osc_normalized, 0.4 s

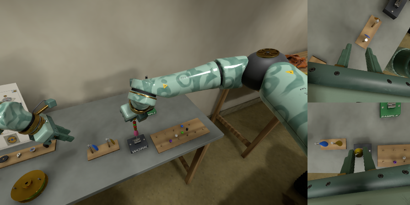R 507 -25 1054, 43 16 -89, 35 -94 0, 20. L 513 245 1006, 23 -40 -89, -86 -50 0, 35. Base. Camera 123 -19 1464, 73 -17 -66, -22 -97 0

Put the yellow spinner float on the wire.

[-0.003, 0.000, -0.061, 0.000, 0.000, 0.000, 0.39, 0.000, 0.000, 0.000, 0.000, 0.000, 0.000, 0.37, 0.000, 0.000, 0.000]
